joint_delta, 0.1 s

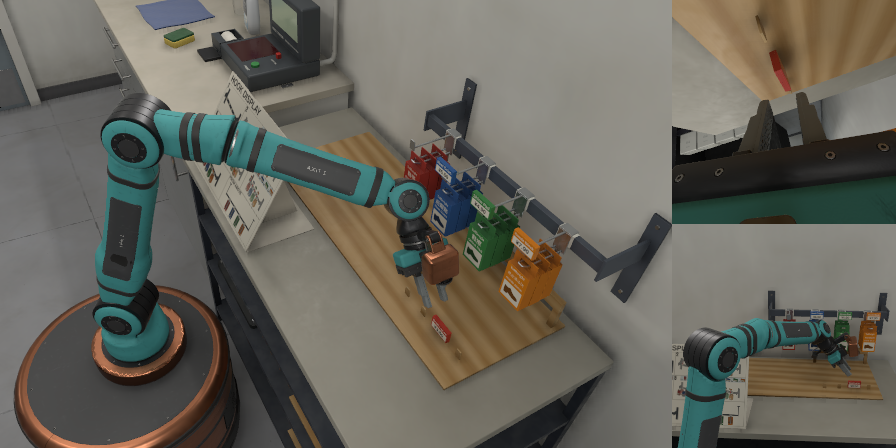R joints 50 11 95 -37 54 79, 485 -669 101, -13 -60 -79, 94 -34 11, 28. Base. Camera -208 -1056 1031, 51 51 -69, 72 -69 3

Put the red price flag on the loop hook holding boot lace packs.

R509522496519505422500 B500500500
